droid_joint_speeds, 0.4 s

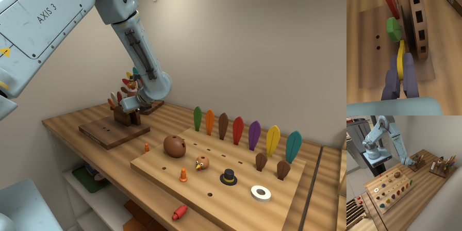R joints -23 47 -10 104 69 67 19, 558 296 112, 2 81 -59, 100 -2 0, 6. Torso joints 575. Base. Camera 144 -291 363, 69 62 -38, 66 -75 -1

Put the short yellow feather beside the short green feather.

[-0.03, 0.07, 0.02, -0.07, 0.03, -0.02, 0.03, 1.00, 0.000, 0.000, 0.000, 0.000]
